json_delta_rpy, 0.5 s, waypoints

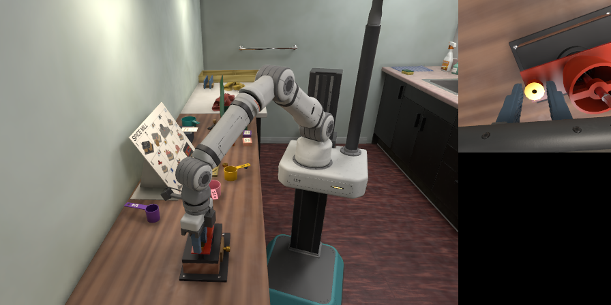R 688 -221 114, 0 0 -100, -100 -8 0, 31. Base. Camera 1231 90 704, -83 -33 -45, -36 93 -2

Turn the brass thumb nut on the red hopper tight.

{"arm": {"position": {"x": -0.3, "y": -0.1, "z": -0.3}, "rotation": {"roll": 0.5, "pitch": -0.1, "yaw": 52.6}, "grip": 0.20}}
